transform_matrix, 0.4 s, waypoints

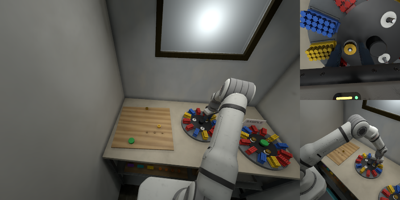R 646 -240 52, -1 1 -100, -47 89 1, 37. Base. Camera 7 158 807, 73 7 -67, 10 -99 0
matrix: -0.885 -0.465 -0.008 0.646 -0.466 0.885 0.005 -0.240 0.005 0.008 -1.000 0.052; gripper: 0.037
base: 0.000 0.000 0.000

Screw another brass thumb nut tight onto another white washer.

matrix: -0.873 -0.488 -0.008 0.644 -0.488 0.873 0.005 -0.232 0.005 0.008 -1.000 0.081
